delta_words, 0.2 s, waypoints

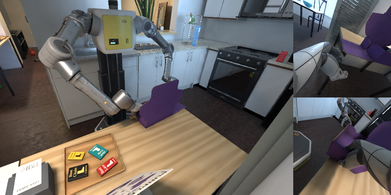R -33 571 651, 0 100 2, 76 -1 65, 3, tips 19 53 132, 25 73 135, 6 72 135, -12 71 131. L 227 626 963, -59 50 -63, -73 0 68, 41, tips 14 -22 134, 25 -79 135, 6 -80 135, -12 -81 131. Base. Camera 1397, 3 53 85, 100 -5 0

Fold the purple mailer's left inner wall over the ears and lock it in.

R left 1 down 9 tipaway 0 close 3t502523488i499487497m500492497r500497499 L left 1 up 22 near 18 tipaway 2 cw 2 tipright 2 open 1t500500500i500499500m500500500r500500500 B500500500
